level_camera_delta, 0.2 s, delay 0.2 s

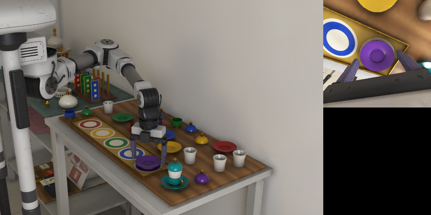R -39 750 1415, 0 100 0, 95 0 -32, 99. Base. Camera 1555, 0 37 93, 100 -1 0

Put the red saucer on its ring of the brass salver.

R560457527500504500505 B500500500
